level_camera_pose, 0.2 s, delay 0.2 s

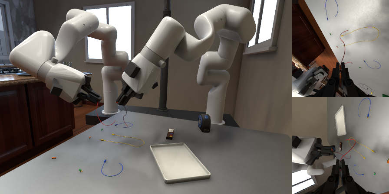R -173 134 573, 87 48 -4, -48 88 2, 4. L -69 133 566, -55 83 9, 61 47 -64, 4. Camera 1113, 0 22 98, 100 -2 0
R457534393587548496452588502004 L483533392445583509561547436004

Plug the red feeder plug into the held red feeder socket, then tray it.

R470533393587548495452587502000 L491533399431571511562567458000
